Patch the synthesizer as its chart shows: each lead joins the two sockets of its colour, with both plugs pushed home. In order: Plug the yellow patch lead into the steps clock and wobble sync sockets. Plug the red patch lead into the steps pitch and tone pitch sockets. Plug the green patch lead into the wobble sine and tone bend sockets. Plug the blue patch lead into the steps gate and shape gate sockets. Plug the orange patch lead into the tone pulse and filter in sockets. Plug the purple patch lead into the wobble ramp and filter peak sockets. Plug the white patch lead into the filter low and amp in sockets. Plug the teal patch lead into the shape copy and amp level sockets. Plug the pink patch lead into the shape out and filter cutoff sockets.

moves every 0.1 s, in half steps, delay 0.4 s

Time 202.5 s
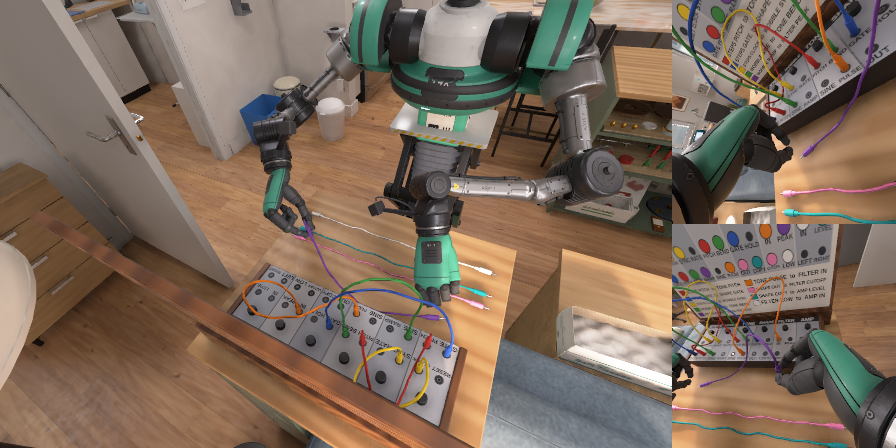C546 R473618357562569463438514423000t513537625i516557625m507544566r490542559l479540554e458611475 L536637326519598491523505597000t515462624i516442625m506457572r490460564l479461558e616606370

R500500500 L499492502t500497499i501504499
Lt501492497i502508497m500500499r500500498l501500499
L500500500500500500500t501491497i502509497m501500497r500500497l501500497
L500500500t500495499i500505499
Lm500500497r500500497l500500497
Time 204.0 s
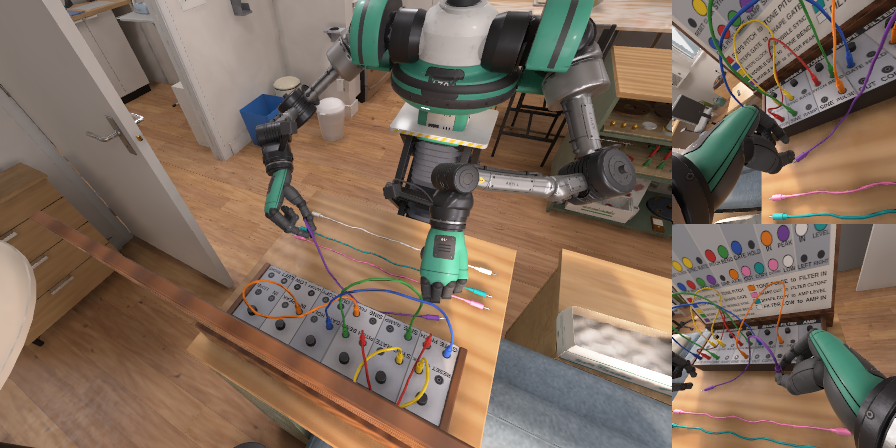C546 R474618357563566460438512422000t513537625i516557625m507544566r490542559l479540554e459612477 L535635326508600496526502597006t515469625i516438626m506457574r490460565l479462559e619606371

L502522496494504474500
L503518497494504478500
L503512499496502483500
L502506501
L500502500499502497500
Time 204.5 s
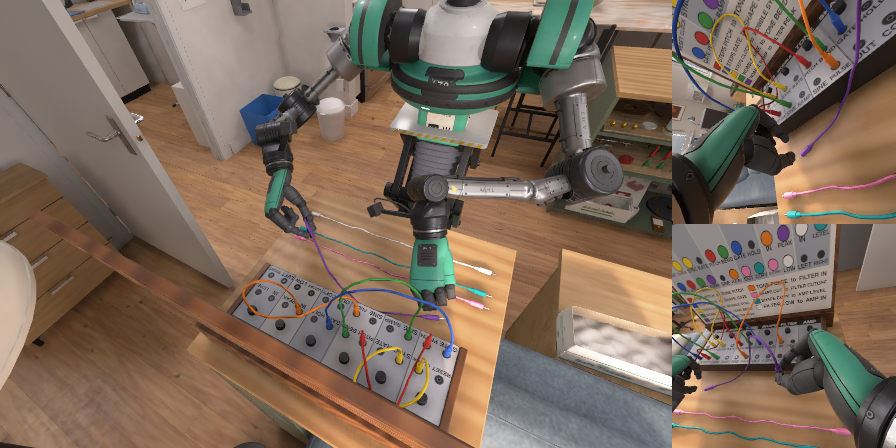C546 R474618357563566460438512422000t513537625i516557625m507544566r490542559l479540554e459612477 L536641325533594489530500595007t515469625i515438626m506457574r490460566l478461559e611605370

hold
L500500500500500500500
hold
L497502501498500495500
L497504501492500488500
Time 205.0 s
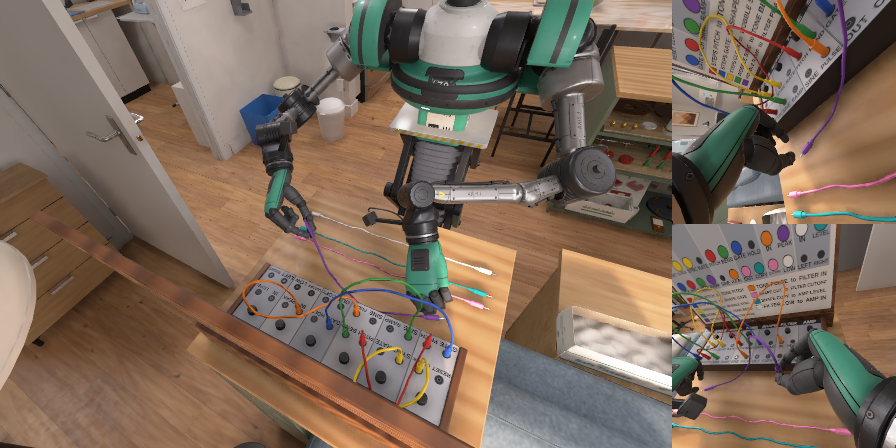C546 R474618357563566460438512422000t513537625i516557625m507544566r490542559l479540554e459612477 L537643325540590487531500595007t515469625i515438626m506457574r490460566l478461559e609605370

L499506502489500480500
L499508502487500475500
L497514503487500475500
L497518503487500475500
L497524501485500472500
L498530499485500474500
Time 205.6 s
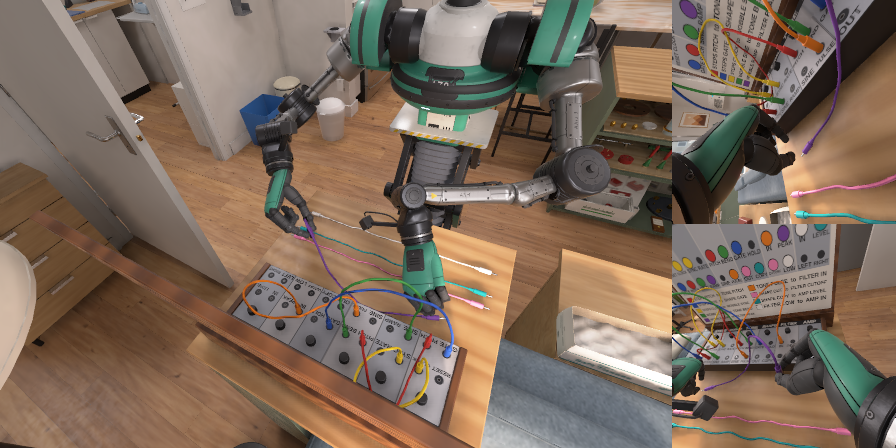C546 R474618357563566460438512422000t513537625i516557625m507544566r490542559l479540554e459612477 L537644325548586483531502595007t515469625i515438626m506457574r490460566l478461559e606604370

L499538502489500480500e471502512
L499542502494500489500
L500534500
L502524501
L500512500500500500500
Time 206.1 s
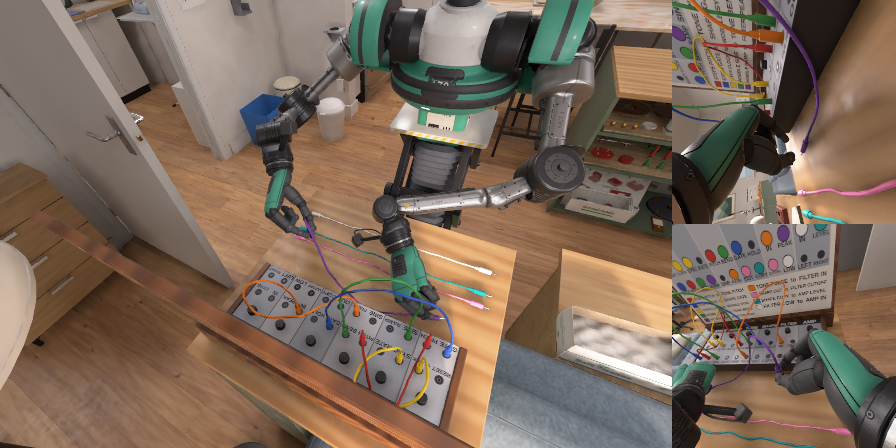C546 R474618357563566460438512422000t513537625i516557625m507544566r490542559l479540554e459612477 L537649324567569472532507595007t515469625i515437626m506457574r490460566l478461559e596605373

L502506501t502500500
hold
Lt504500500
Lt504497500i500504500
Lt503495500i500506500
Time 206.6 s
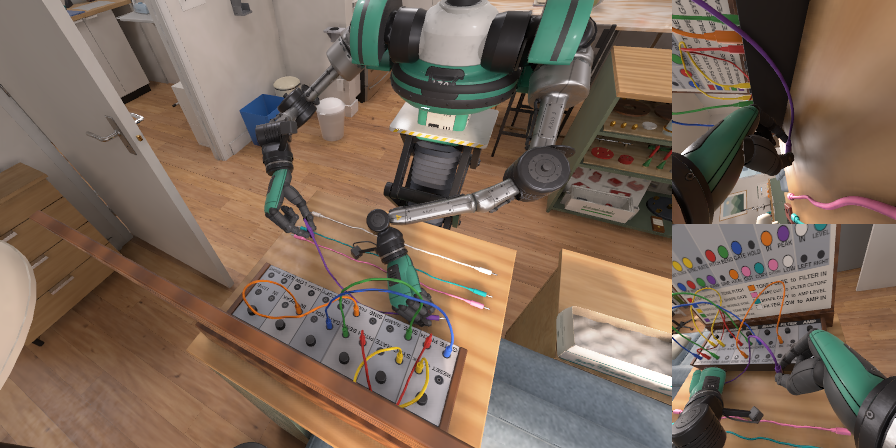C546 R474618357563566460438511422000t513537625i516557625m507544566r490542559l479540554e459612477 L537656325571564471532508594007t512469624i515437626m506457574r490460566l478461559e592606375

hold
Lt503495500i501508499
Lt502495500i501509499
Lt502495500
Lt502497499i501507498
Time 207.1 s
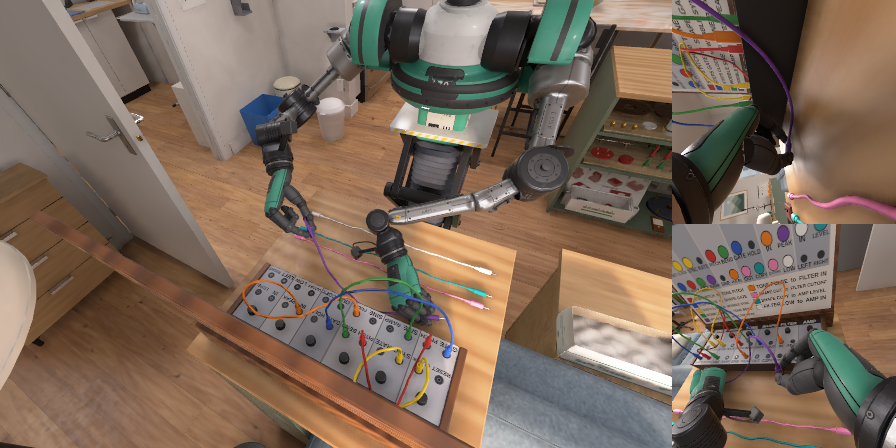C546 R474618357563566460438512422000t513537625i516557625m507544566r490542559l479540554e459612477 L537656325571564470532508594003t513466624i515440626m506457574r490460566l478461559e592606375

Lt503492497i502510496m500500498r500500498l501500499
Lt504488496i503515494m500500497r500500497l501500497
Lt503488496m500500497
Lt503488496i503516494m500500497r500500497
Lm500500497r500500497l501499497
